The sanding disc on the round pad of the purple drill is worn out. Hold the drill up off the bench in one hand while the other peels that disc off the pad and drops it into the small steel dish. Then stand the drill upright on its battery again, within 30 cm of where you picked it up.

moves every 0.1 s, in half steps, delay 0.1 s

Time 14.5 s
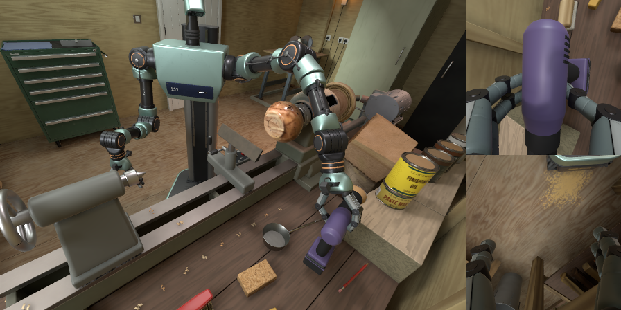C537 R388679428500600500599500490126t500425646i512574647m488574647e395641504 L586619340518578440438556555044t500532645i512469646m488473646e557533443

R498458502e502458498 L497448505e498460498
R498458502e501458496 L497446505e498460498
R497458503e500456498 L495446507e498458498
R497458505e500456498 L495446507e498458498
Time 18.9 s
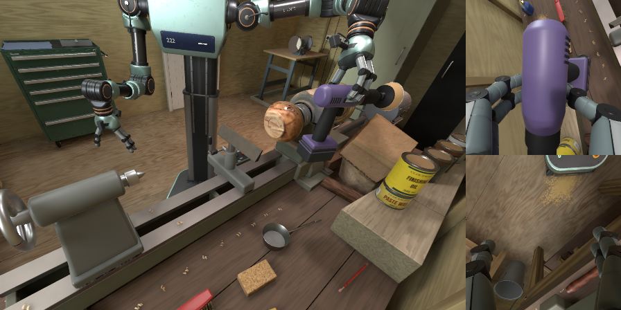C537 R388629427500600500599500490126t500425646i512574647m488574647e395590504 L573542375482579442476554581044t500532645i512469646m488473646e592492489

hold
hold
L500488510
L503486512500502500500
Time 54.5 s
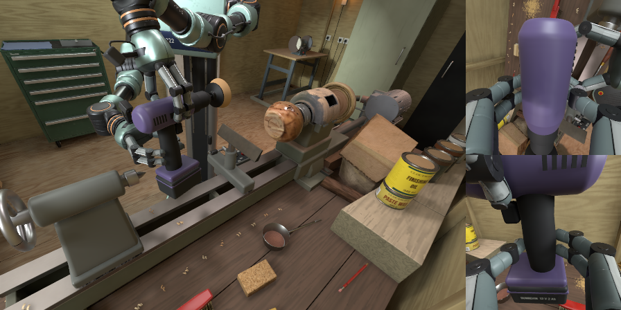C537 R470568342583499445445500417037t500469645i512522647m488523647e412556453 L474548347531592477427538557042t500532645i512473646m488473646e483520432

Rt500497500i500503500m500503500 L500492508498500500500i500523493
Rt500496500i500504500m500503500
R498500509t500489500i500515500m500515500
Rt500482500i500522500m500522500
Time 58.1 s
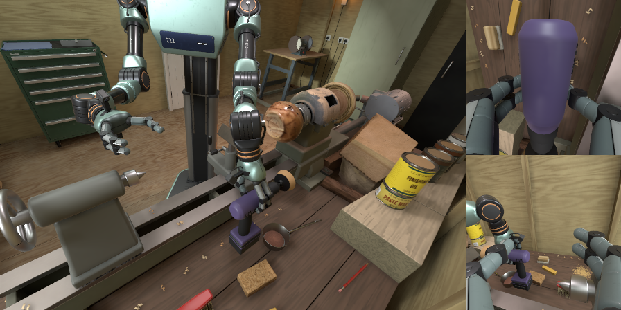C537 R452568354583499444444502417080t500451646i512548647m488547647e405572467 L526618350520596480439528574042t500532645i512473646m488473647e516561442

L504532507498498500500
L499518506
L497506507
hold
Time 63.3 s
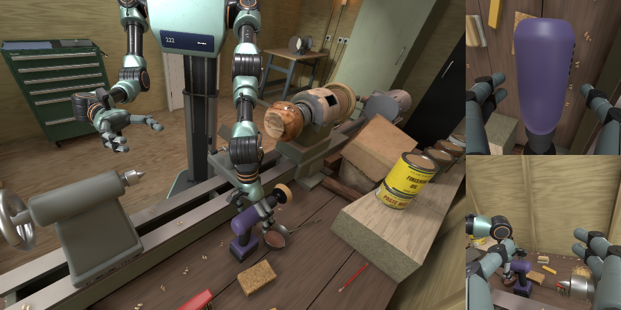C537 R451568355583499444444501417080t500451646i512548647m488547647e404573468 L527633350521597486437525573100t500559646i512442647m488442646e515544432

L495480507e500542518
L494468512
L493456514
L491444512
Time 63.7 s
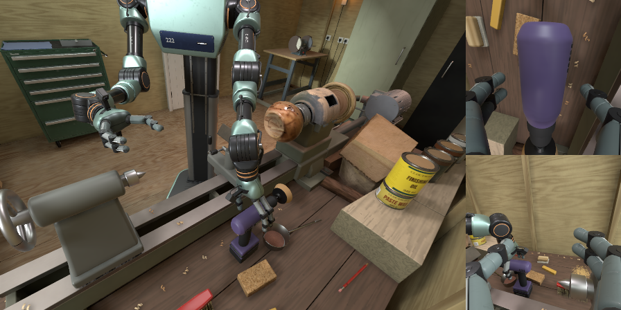C537 R451568355583499444444501417080t500451646i512548647m488547647e404573468 L526630351521597486437525574100t500559646i512442647m488442646e515553437

L488434509
L490430509
L492424508
L494426508
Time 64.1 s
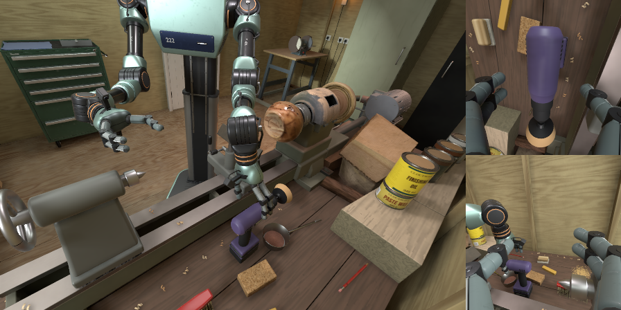C537 R451568355583499444444501417080t500451646i512548647m488547647e405573468 L524617353521597486437525574100t500559646i512442647m488442646e515559441

L494432508
L495446505
L497464505502500500500
L497478503
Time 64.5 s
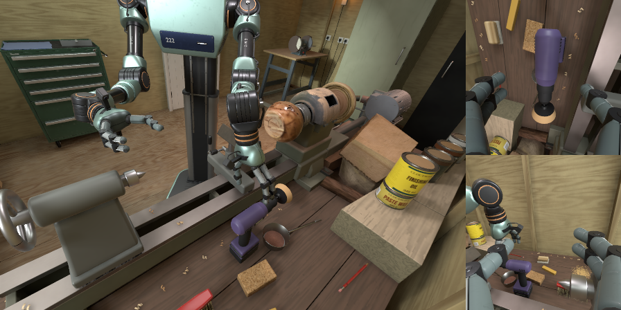C537 R451568355583499444444501417080t500451646i512548647m488547647e404573468 L523604354521597486437525574100t500559646i512442647m488442646e514559441

hold
hold
hold
hold
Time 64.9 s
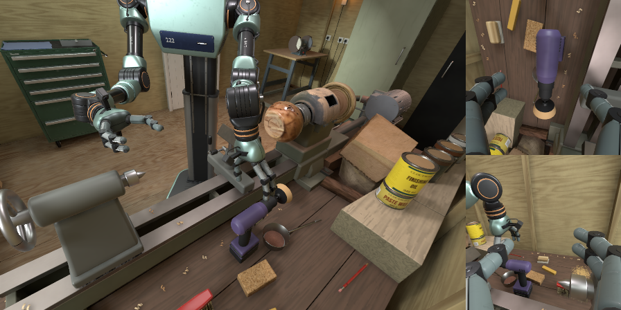C537 R451568355583499444444501417080t500451646i512548647m488547647e405573468 L522601354521597486437524574100t500559646i512442647m488442646e514558440

hold
L498498500
L498498498
hold
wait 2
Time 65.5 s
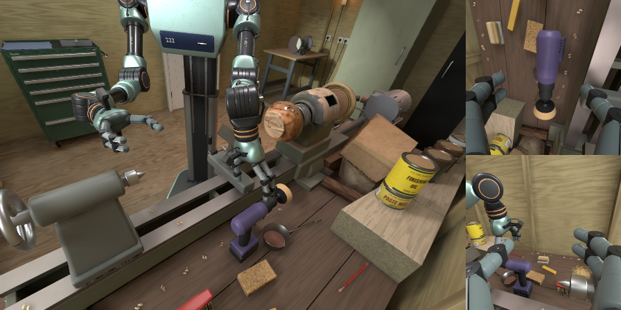C537 R451568355583499444444501417080t500451646i512548647m488547647e405573468 L522601353521597487437524574100t500559646i512442647m488442646e514557440

hold
hold
hold
hold
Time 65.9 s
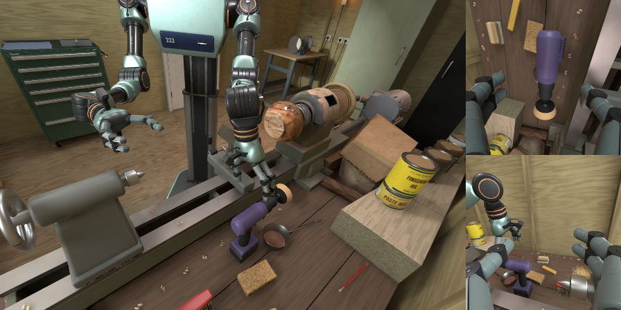C537 R451568355583499444444501417080t500451646i512548647m488547647e405573468 L522601353521597486437524574100t500559646i512442647m488442646e514557440

hold
hold
hold
hold
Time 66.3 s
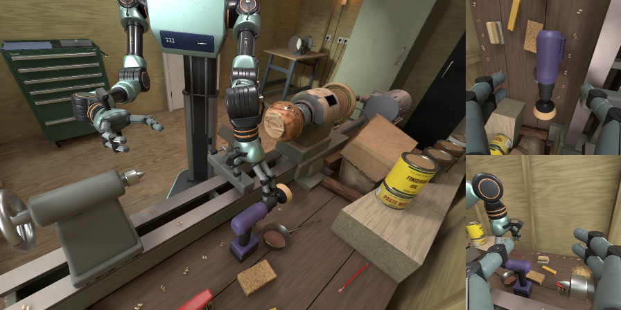C537 R451568355583499444444501417080t500451646i512548647m488547647e405573468 L522601353521597486437524574100t500559646i512442647m488442646e514557440

done
